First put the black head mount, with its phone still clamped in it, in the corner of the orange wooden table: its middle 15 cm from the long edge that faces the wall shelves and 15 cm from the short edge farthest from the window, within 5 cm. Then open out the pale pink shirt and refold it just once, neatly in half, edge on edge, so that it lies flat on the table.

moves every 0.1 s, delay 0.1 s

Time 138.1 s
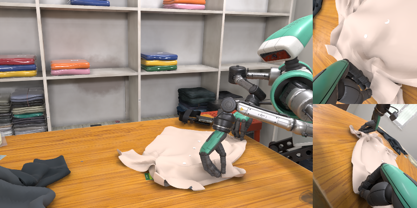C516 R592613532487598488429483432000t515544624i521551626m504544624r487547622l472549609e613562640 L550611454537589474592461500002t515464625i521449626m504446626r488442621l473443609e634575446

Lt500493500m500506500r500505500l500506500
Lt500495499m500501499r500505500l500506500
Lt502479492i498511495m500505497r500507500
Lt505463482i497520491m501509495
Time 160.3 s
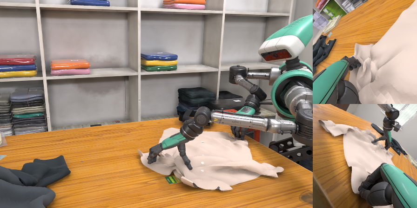C516 R592613532487598488429482432000t515544624i521551626m504544624r487547622l472549609e613562640 L512616474499600494592498461096t514520618i519382614m504379613r488378612l471382591e615569449

L493506505500509500500t501499500m500500501r500503502l501503503
R499500500 L493505505500509500500t501500500i502498500m500500501l500502502
L493505505500508500500t500501500
L496505503500505500500i501499500m500500501r500501501l500501501
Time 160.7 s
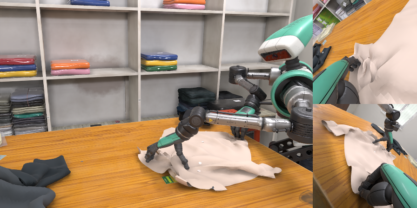C516 R592613532487598488429482432000t515544624i521551626m504544624r487547622l472549609e613562641 L509616477498600495587499450096t516524616i520379614m504378614r488381614l472385594e611568450

R499500500 Lt499500500
L500504500500501499500
hold
Lt499499500
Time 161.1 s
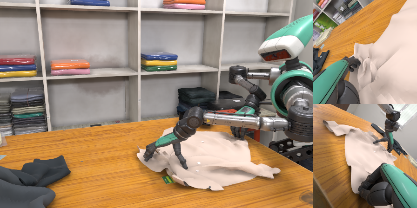C516 R592613532487598488429482432000t515544624i521551626m504544624r487547622l472549609e613562641 L508616477497600495585500447096t516526615i520379614m503377614r488382615l472386595e610567450

L501502500i501499500
L500488500m501500501
L499470500t499498502i501501501
L494460503500495500500t500486506i500507504m500504502r500501500
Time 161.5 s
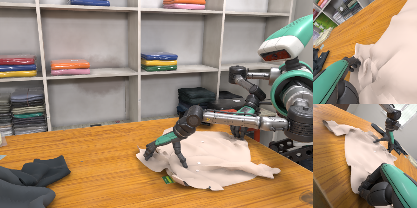C516 R592613532487598488429482432000t515544624i521551626m504544624r487547622l472549609e613562641 L508614477498600495585499447096t515526615i521378614m504377615r488382615l472386595e610567450

L490463506499490501500t501471509i500515506m500509503l500501501
L486472509499485502500t500502499i500500501m500501501r500502501l500502501
L483479510499482503500t500506499i500501502m500503504r500507505l500507505
L481483510499480503500t500505501i500504505m500507507r500511506l500510507
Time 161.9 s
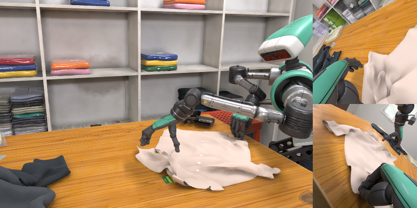C516 R592613532487598488429482432000t515544624i521551626m504544624r487547622l472549609e613562641 L503599480497600494593501464096t515516620i521384618m504381618r488385617l472389597e606564452

L480485511499480503500i500511506m500511507r500512505l500511507
L480487512499480503500t500494503i500513506m500513505r500512502l500509506
L480490513498480503500t500491502i500515503m500513502r500511501l500506504
L481493513498480502500t500488502i500512501m500511501r500512500
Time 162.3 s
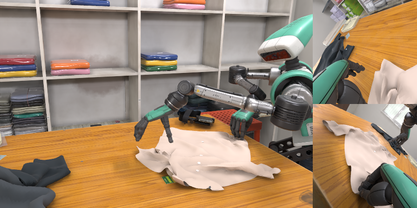C516 R592613532487598488429482432000t515544624i521551626m504544624r487547622l472549609e613562641 L495594484495600492599504488096t515512623i521398625m504395625r488399622l472400604e601560454

L482496512498480501500t500491501i500510499m500512500r500512500l500505502
L482499513498480501500t500493500i500510499m500512500r499511500l500508503
L481501514497481502500t500491500i500511500m500512500r499512500l500511502e475487521
L481503514497481502500t500489500i500513500m500512500r500512500l500513501e472490524
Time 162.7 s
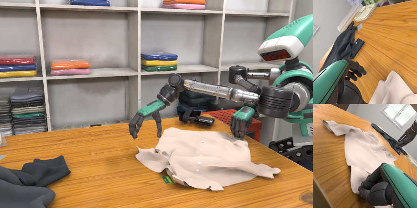C516 R592613532487598488429482432000t515544624i521551626m504544624r487547622l472549609e613562641 L487593490497599487598506519070t515498625i521415625m504412625r487416622l473412610e589552463

L481503514497481501500t500489500i500513500m500512500r500512500
L484501513498483501500t500490500i500505500m500512500r500505500l499508500
L488501510498487501500t500490500i500505500m500505500r500504500l499504500
L493501505499492501500t500496500i500502500l500503500
